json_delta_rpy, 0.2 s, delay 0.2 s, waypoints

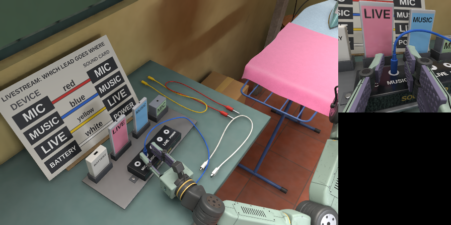R 531 578 69, 100 3 0, 4 -100 3, 32. Base. Camera 61 892 810, 55 -45 -71, -63 -78 1

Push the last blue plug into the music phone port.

{"arm": {"position": {"x": -43.6, "y": -12.0, "z": 31.6}, "rotation": {"roll": 7.7, "pitch": 11.1, "yaw": -8.1}}, "base": {"forward": 0.3, "left": -0.6, "turn_left": 0.0}}
